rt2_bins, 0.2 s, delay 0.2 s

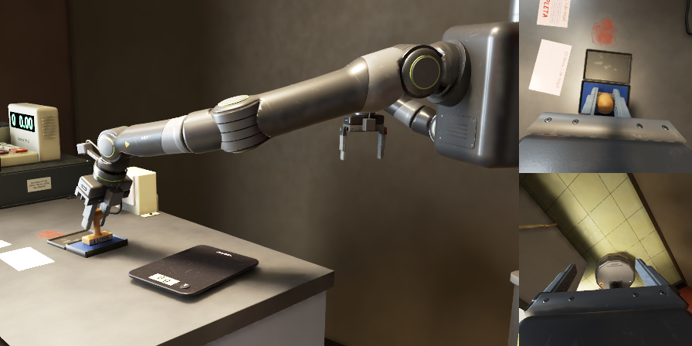R 595 70 1034, 0 0 -100, 0 -100 0, 110. L 370 842 950, 35 28 -89, 60 -80 -2, 26. Camera -894 828 1318, 94 -28 -20, -28 -96 1

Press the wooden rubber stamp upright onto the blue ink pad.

0 128 128 128 128 128 128 0 128 129 133 128 129 129 102
